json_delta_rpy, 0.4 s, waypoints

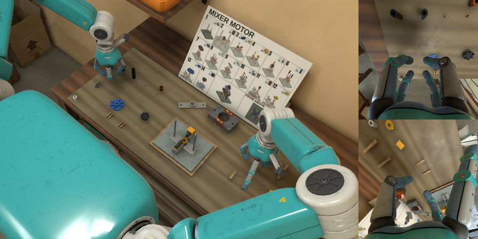R 452 -288 160, 1 0 -100, -23 97 -1, 35, tips 0 -24 123, 96 0 109, 0 24 123, -96 0 108. L 425 299 120, 0 0 -100, 71 -71 0, 32, tips 0 23 123, 22 0 123, 0 -22 123, -23 0 123. Base. Camera -55 -352 1034, 45 31 -84, 64 -77 6

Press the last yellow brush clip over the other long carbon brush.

{"right": {"position": {"x": 16.4, "y": -99.4, "z": -95.3}, "rotation": {"roll": 0.2, "pitch": 0.2, "yaw": -0.5}, "thumb": {"thumb_x": 0.0, "thumb_y": -0.2, "thumb_z": 0.1}, "index": {"index_x": 0.0, "index_y": 0.0, "index_z": 0.2}, "middle": {"middle_x": 0.0, "middle_y": 0.7, "middle_z": -0.8}, "ring": {"ring_x": 0.5, "ring_y": 0.0, "ring_z": 0.5}}, "left": {"position": {"x": 0.1, "y": -0.5, "z": 0.0}, "grip": 0.24, "thumb": {"thumb_x": 0.0, "thumb_y": 0.4, "thumb_z": 0.1}, "index": {"index_x": 0.1, "index_y": 0.0, "index_z": 0.3}, "middle": {"middle_x": 0.0, "middle_y": -0.1, "middle_z": 0.3}, "ring": {"ring_x": 0.2, "ring_y": 0.0, "ring_z": 0.2}}}
